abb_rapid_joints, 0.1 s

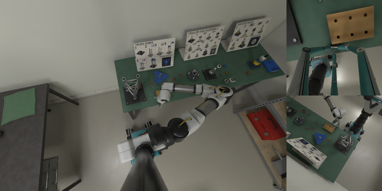R joints 76 78 -99 135 -120 74 17, 325 -279 825, 17 -4 -99, -70 -71 -9, 28, tips 0 -21 200, 18 10 199, -18 10 199. Torso joints 367. Base. Camera 52 -27 1867, 34 -11 -93, -31 -95 0
MoveAbsJ [76.3,78.1,-98.6,135.1,-119.6,73.5,16.9], vmax, fine, tool0;
g_MoveTo 28.3;
Set_thumb [0.0,-20.7,199.7];
Set_index [17.9,10.1,199.0];
Set_middle [-17.6,10.2,199.3];
Set_torso [367.5];
Set_base [0.0,0.0,0.0];

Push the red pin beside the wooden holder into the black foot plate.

MoveAbsJ [76.0,78.7,-98.6,136.7,-120.1,74.0,18.0], vmax, fine, tool0;
Set_thumb [0.0,-21.1,199.7];
Set_index [17.2,10.6,199.4];
Set_middle [-18.0,10.3,199.4];
Set_base [0.0,0.1,0.0];
